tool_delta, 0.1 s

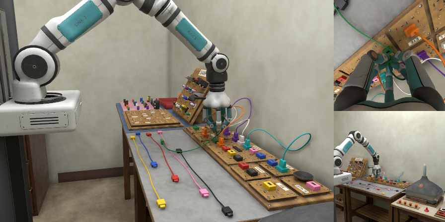R 195 293 1005, 5 100 5, 97 -7 23, 6, tips 0 -12 144, 14 0 142, 5 9 140, -7 9 140, -14 -1 141. Base. Camera 373, 0 22 98, 100 0 0

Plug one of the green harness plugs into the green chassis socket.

R498500500500500500519t500529474i462507464m482473470r520473469l537507466 B500500500
